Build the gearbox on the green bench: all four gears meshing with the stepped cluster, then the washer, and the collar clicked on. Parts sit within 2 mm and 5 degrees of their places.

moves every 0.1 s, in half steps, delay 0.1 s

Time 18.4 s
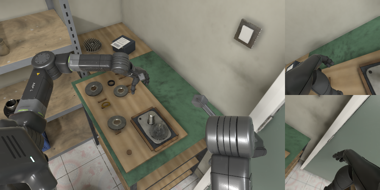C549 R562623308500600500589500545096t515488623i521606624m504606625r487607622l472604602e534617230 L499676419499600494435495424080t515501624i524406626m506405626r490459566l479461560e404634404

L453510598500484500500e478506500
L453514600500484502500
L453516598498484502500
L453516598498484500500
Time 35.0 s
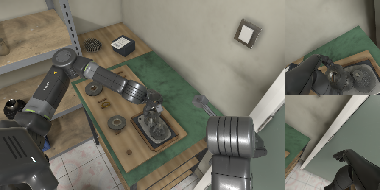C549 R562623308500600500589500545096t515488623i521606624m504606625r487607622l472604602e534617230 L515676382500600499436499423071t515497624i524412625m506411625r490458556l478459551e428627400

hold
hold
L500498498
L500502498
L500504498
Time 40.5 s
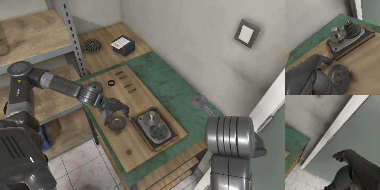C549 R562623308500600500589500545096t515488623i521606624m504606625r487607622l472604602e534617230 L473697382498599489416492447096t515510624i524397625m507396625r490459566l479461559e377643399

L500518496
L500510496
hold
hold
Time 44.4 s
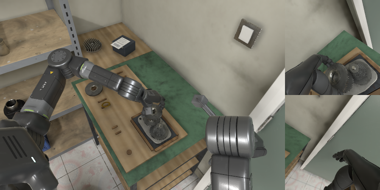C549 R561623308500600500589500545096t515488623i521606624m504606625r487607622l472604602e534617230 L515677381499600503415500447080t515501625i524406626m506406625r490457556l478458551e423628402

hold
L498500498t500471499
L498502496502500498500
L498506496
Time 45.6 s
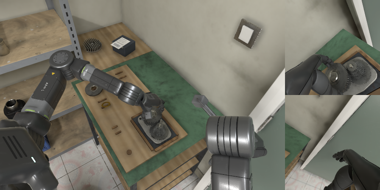C549 R562623308500600500589500545096t515488623i521606624m504606625r487607622l472604602e534617230 L515683381499600504415501447080t515501625i524406626m506406625r490457556l478458551e423631402

L498520498
L498512498
L498506498
hold
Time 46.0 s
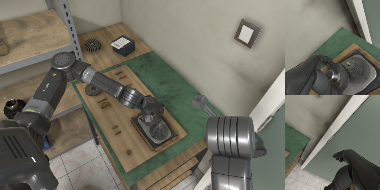C549 R562623308500600500589500545096t515488623i521606624m504606625r487607622l472604602e534617230 L515688381499600504415501447080t515501625i524406626m506406625r490457556l478458551e423633402

hold
hold
hold
hold
L498498498
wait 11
L498500498t500480501i498511501m501511500
Lt500494500i499503500m500503500
Lt500501500i500499500m500499500
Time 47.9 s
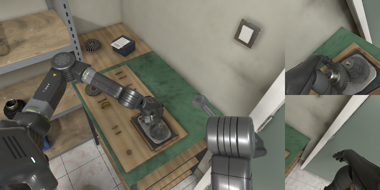C549 R562623308500600500589500545096t515488623i521606624m504606625r487607622l472604602e534617230 L514688381499600504415502447081t515501625i524406626m507406625r490457556l478458551e423633402

Lt500501500i500499500m500499500
L498496498t500502500i500498500m500498500
L498492498t500502500i500498500m500498500
L496476500500502500500t500506499i500495500m500492500r500501502l500501501
L488464505500506500500t500507499i500492499m500490500r500501504l500501504
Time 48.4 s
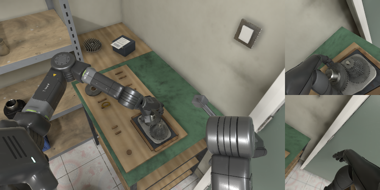C549 R562623308500600500589500545096t515488623i521606624m504606625r487607622l472604602e534617230 L514688381499600504415501447087t515505624i524402625m507402625r490457556l478458551e423633403

L467460518502508498500t500506499m500492500r501503505l500501503e456488505
L446466534502510498500m500497500r500501506l501501505e426496509
L425476549502510498500e402510509
L412488558502510500500t500501500r500499503l500500503e390522504
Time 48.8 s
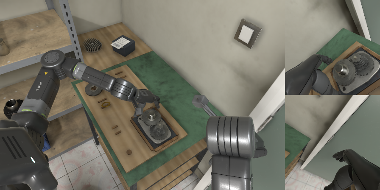C549 R562623307500600500589500545096t515488623i521606624m504606625r487607622l472604602e534617230 L507681386500600505412503452096t515512623i524395624m507394625r490460562l478460556e414631404

L406498563504512500500r500500502l500500502
L406500563502512498500r500500502
L408504559502510500500r500500502
L410506558502510500500l501500501
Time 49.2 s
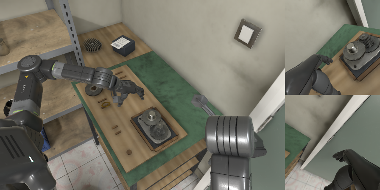C549 R561623308500600500589500545096t515488623i521606624m504606625r487607622l472604602e534617230 L487681400502600507409504459096t515512623i524395624m507394625r490460565l478460558e389637403

L410510560504512500500r500500501
L408512563504512498500l500501501
L408512563502510498500e417536454
L410514560502510500500e429536453
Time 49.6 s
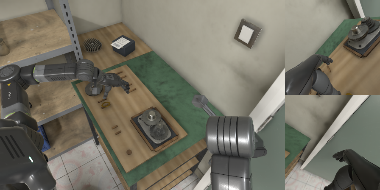C549 R562623308500600500589500545096t515488623i521606624m504606625r487607622l472604602e534617230 L468683413503600509406506467096t515512623i524395624m507394625r490460566l479461559e368644395

L410518560502510500500e439532454
L410518560504512500500e445528456
L412522556504512500500e455522461
L416522554504512500500e466522466
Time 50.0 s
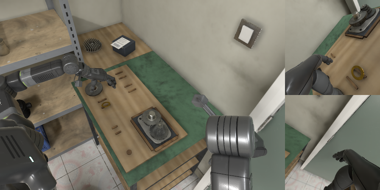C549 R561622308500600500589500545096t515488623i521606624m504606625r487607622l472604602e534617230 L450687426505599510404507474096t515512623i524395624m507394625r490460566l478461560e355651386

L431522545502510500500
L444520536502510500500
L464518523502510500500
L477514514502508500500
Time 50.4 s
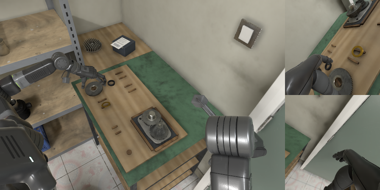C549 R561623308500600500589500545096t515488623i521606624m504606625r487607622l472604602e534617230 L436692435506599511402508482096t515512623i524395624m507394625r490460566l478461560e349655380

L488508507502504500500
hold
hold
hold
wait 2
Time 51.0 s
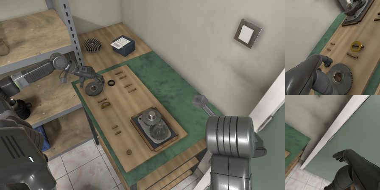C549 R561623308500600500589500545096t515488623i521606624m504606625r487607622l472604602e534617230 L434694436507599511402508485096t515512623i524395624m507394625r490460566l478461560e348655379

L502496498
hold
L502496498
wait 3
L500508498
L502520500
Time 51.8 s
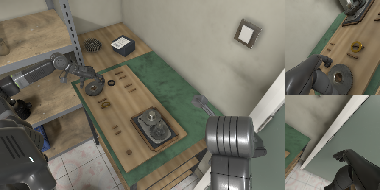C549 R561623308500600500589500545096t515488623i521606624m504606625r487607622l472604602e534617230 L435694436507599511402508485096t515512623i524395624m507394625r490460566l478461560e349655380

L502526500
L502522500
L500516500
L500510500
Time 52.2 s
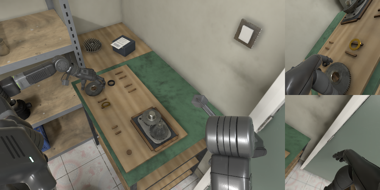C549 R561623308500600500589500545096t515488623i521606624m504606625r487607622l472604602e534617230 L435699437507599511402508485096t515512623i524395624m507394625r490460566l478461560e349655380

hold
hold
hold
Lt500493502i500508501m500505500
hold
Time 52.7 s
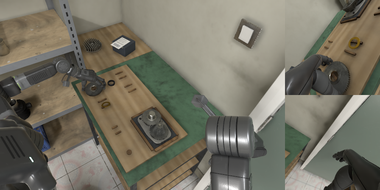C549 R561623308500600500589500545096t515488623i521606624m504606625r487607622l472604602e534617230 L435701437507599511402508485096t515512623i524395624m507394625r490460566l478461560e349655380

Li500507501m500505500
Lt501500500i499500500m500505500
Lm500505500
Li499502501m499500500
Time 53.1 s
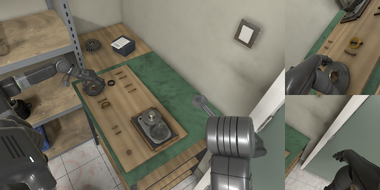C549 R562623308500600500589500545096t515488623i521606624m504606625r487607622l472604602e534617230 L435701437507599511402508485094t515508624i524400625m507399625r490460566l478461560e349655380

Lt499488503i500509502m500505501r500500499l501500499
Lt500475503i499515502m500512500r500500497l501500497
Lt501465503i499519502m500517500
Lr500500497
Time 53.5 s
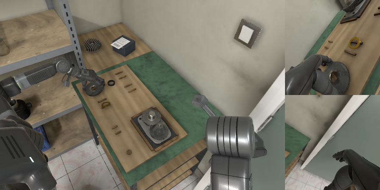C549 R562623308500600500589500545096t515488623i521606624m504606625r487607622l472604602e534617230 L435701437507599511402508485092t515507625i524400625m506401626r490460566l479461559e349655380

L500492498500500498500i499519502r500500497l501499497
L500482498t501467502
L509470491r500500497e502502502
L525458480500498500500m500516499r500500497l500500498e509502507
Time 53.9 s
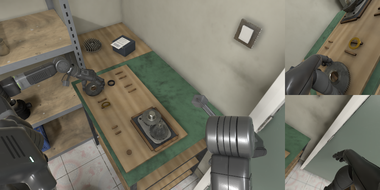C549 R562623308500600500589500545096t515488623i521606624m504606625r487607622l472604602e534617230 L435700437507599511402509484089t515506625i524402626m506402626r490460561l479460555e349655380

L546450465
L563450453498496500500r500499497l500500498
L572456445496496502500
L580458440496496502500
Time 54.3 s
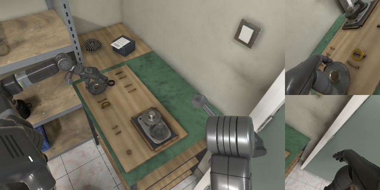C549 R561623308500600500589500545096t515488623i521606624m504606625r487607622l472604602e534617230 L443692431506599511402508483089t515506625i524402626m506402625r490460558l479460553e351654383

L584462438r499499499l500499499
L586464438498496500500
L586464436496496500500
L584466436496496502500i498518502r500499499l500499499
